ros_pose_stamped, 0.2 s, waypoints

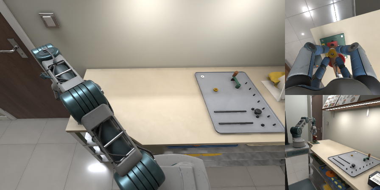R 463 493 169, 0 0 -100, 49 -87 0, 33, tips 0 -26 157, 26 0 157, 0 26 157, -26 0 157. Base. Head -3 52. Camera 16 160 734, 62 -3 -78, -5 -100 0
pose: {position: {x: 0.4633, y: 0.4934, z: 0.1692}, orientation: {x: -0.967, y: -0.254, z: -0.001, w: 0.001}}
gripper: {position: 0.0327}
thumb: {thumb_x: 0.0000, thumb_y: -0.0259, thumb_z: 0.1569}
index: {index_x: 0.0255, index_y: 0.0000, index_z: 0.1572}
middle: {middle_x: 0.0000, middle_y: 0.0258, middle_z: 0.1569}
ring: {ring_x: -0.0257, ring_y: 0.0000, ring_z: 0.1571}
base: {forward: 0.0000, left: 0.0000, turn_left: 0.000}
head: {pan: -0.050, tilt: 0.899}

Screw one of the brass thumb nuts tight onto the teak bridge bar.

pose: {position: {x: 0.4633, y: 0.4937, z: 0.1690}, orientation: {x: -0.879, y: -0.477, z: -0.001, w: 0.001}}
gripper: {position: 0.0330}
thumb: {thumb_x: 0.0000, thumb_y: -0.0260, thumb_z: 0.1569}
index: {index_x: 0.0259, index_y: 0.0000, index_z: 0.1574}
middle: {middle_x: 0.0000, middle_y: 0.0257, middle_z: 0.1569}
ring: {ring_x: -0.0266, ring_y: 0.0000, ring_z: 0.1571}
base: {forward: 0.0000, left: 0.0000, turn_left: 0.001}
head: {pan: -0.049, tilt: 0.900}
